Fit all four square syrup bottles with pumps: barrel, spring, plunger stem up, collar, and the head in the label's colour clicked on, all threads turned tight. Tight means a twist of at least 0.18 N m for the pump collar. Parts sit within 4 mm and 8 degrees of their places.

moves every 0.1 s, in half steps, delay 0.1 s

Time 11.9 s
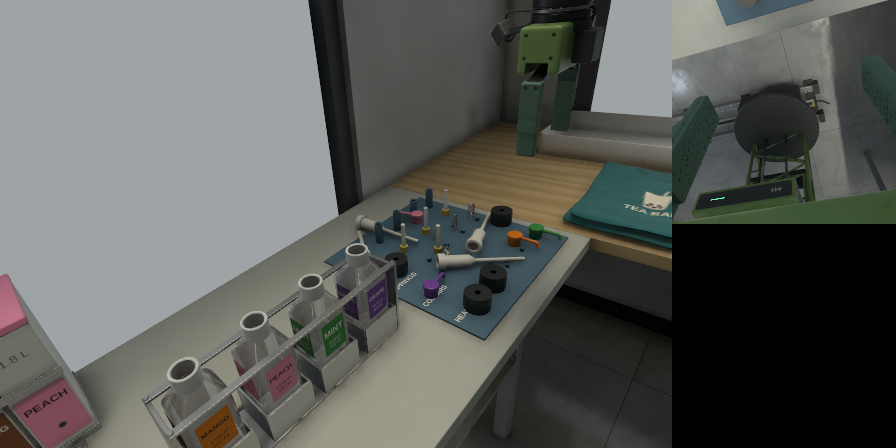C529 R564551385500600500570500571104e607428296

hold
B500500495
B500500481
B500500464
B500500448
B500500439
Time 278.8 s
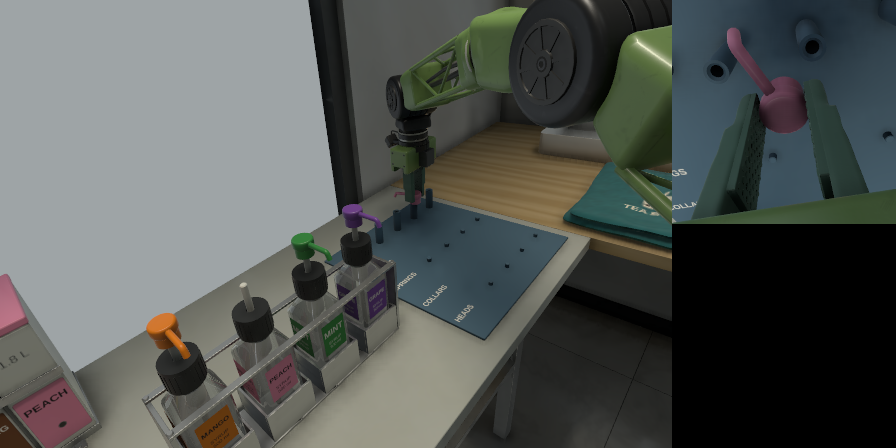C529 R530608461500600500567500575028e559519354

R453418411499428498500
R450426406500426500500
R447432401500426500500
R447438401498428499500
R444444398498428499500
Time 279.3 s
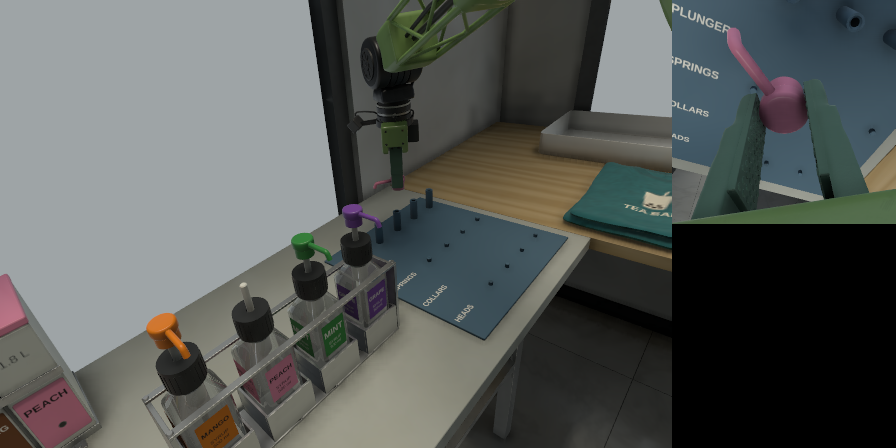C529 R519589440500600501513499599028e554489335

R442446396498426499500
R443448394500426500500
R441454394500428500500
R443456392498428499500
R442458392498426499500
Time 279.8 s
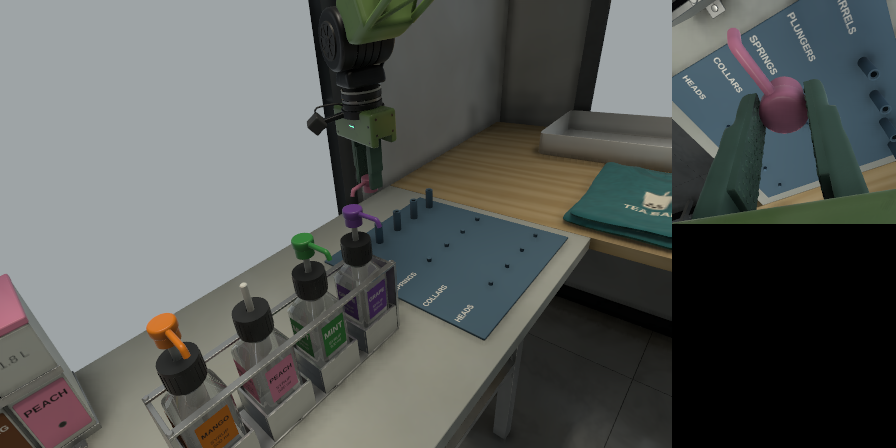C529 R502574409500600501442499582028e548468314

R442464392498426499500
R440466389498428499500
R440470389498428499500
R440474389498426501500
R439478387499426502500
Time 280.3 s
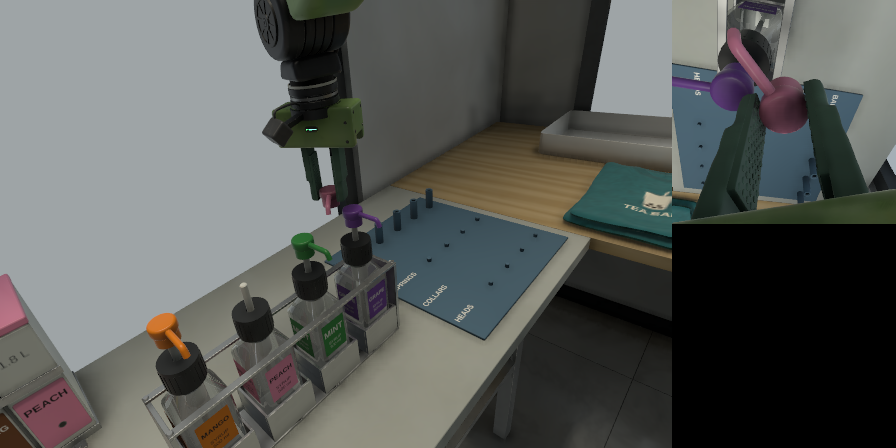C529 R486565379501600500404501527028e543453293

R438486389500428500500
R442496392498430499500
R445506401498436499500
R458514423498450499500
R472516447499464502500
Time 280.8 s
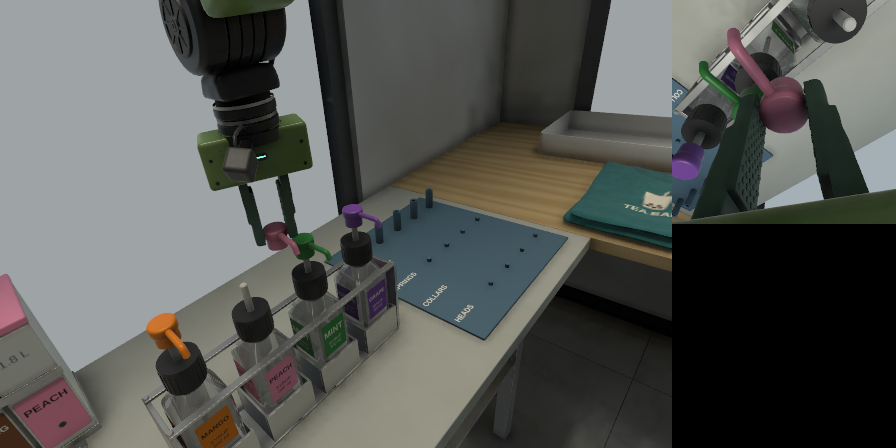C529 R471564351501600500406501465028e538445275

R488514476499482502500
hold
hold
hold
R480500491498500499500
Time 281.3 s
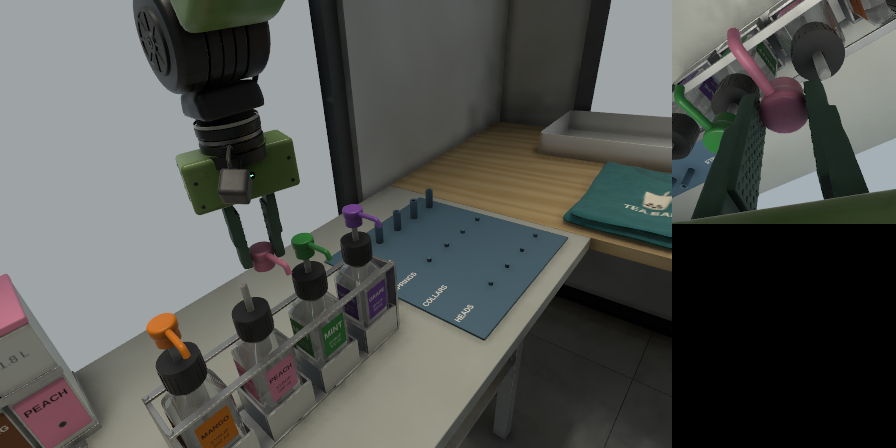C529 R469566346500600500411500454028e536444272

R463504482498498499500
R463512482
R480516489
R491518496
R496520499
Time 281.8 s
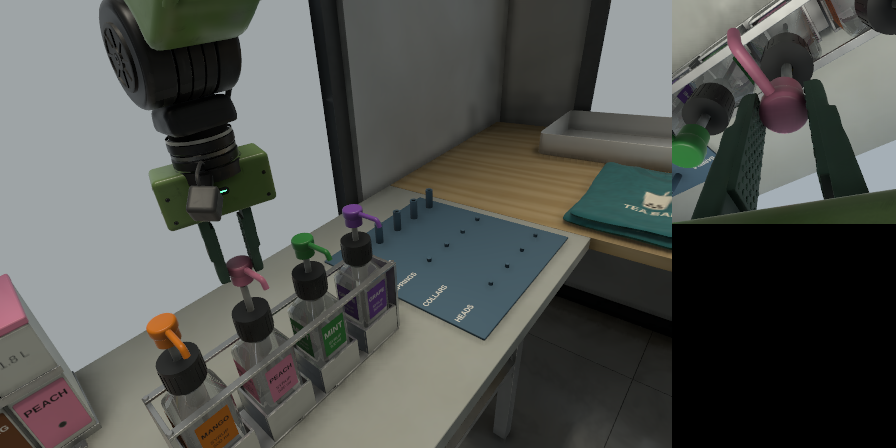C529 R463568343500600499412500453028e532446272

R500520500
R500522500
R500526500
R500528500
hold
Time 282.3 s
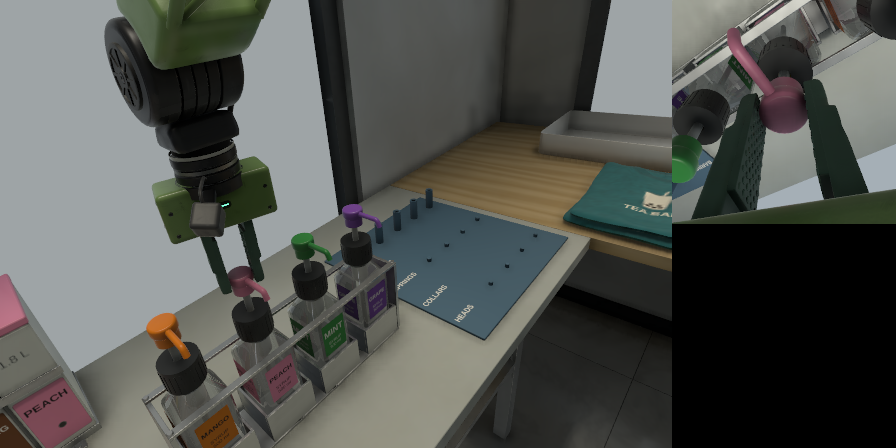C529 R462571343500600500412500453028e530447273

hold
R502510501
R502502501
R500500500
hold
hold
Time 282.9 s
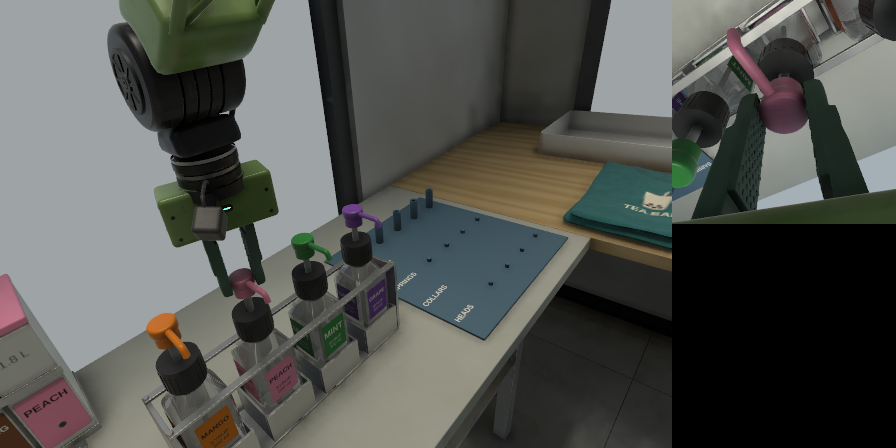C529 R462573343500600499412500453028e530447273

R500500500500500500515
hold
hold
hold
hold
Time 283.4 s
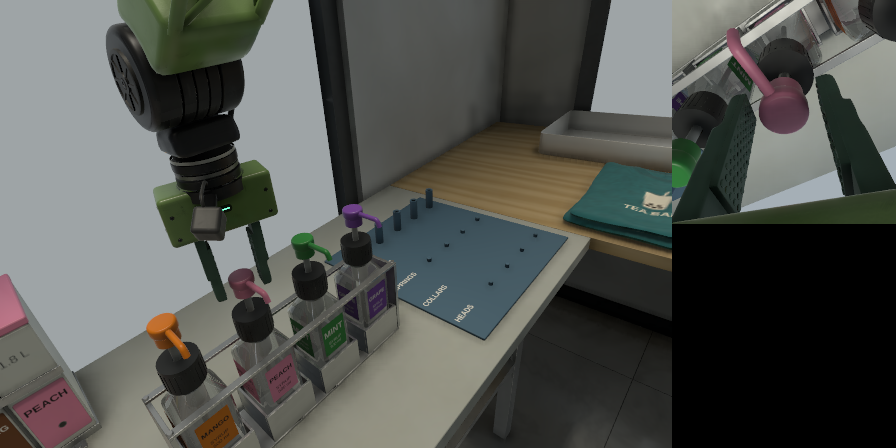C529 R462573343500600499412500453043e530447273

hold
R500472500
R500442500
R502410499
R500402500
R500412500
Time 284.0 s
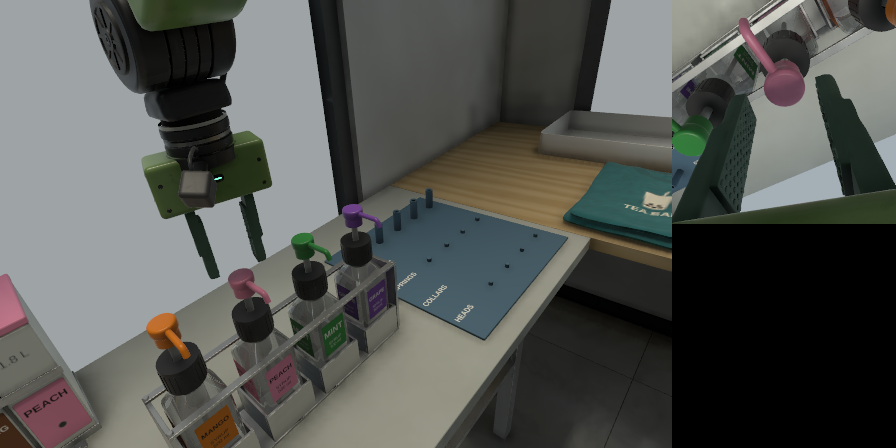C529 R462562343500600500412500453043e533444269

R500440500
R500470500
R500490500
hold
hold
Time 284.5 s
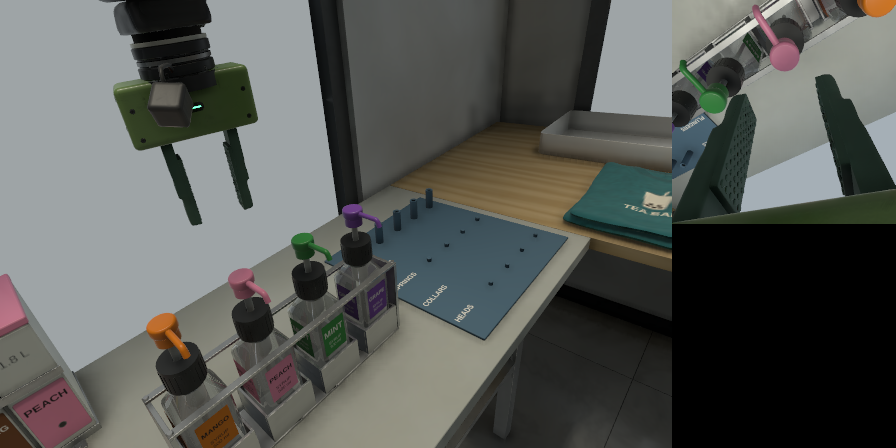C529 R462547343500600500412500453043e537441266

hold
hold
hold
hold
hold
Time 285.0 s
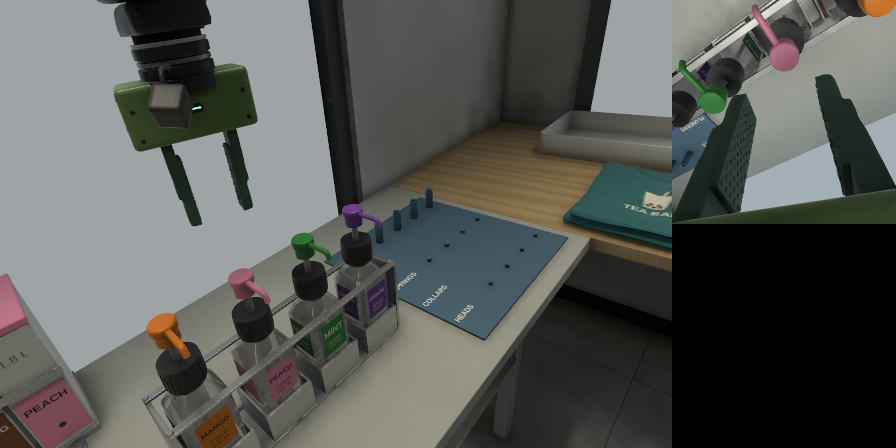C529 R462548343500600499412500453043e537441266

hold
hold
hold
hold
hold
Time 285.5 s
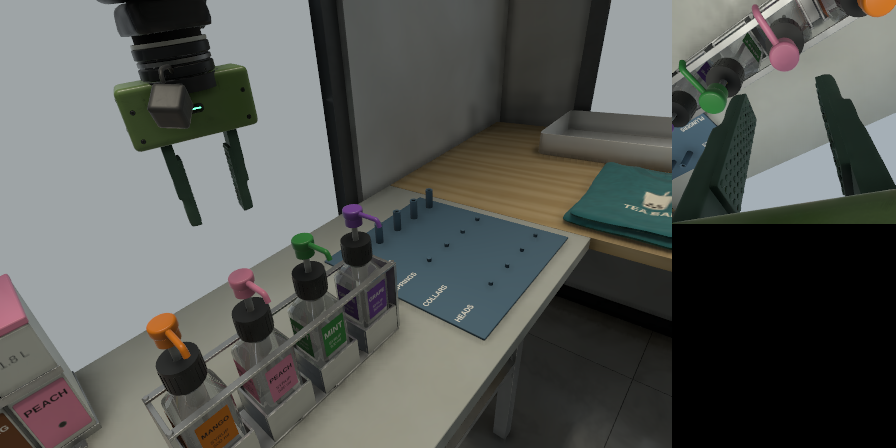C529 R462548343500600499412500453043e537441266

done
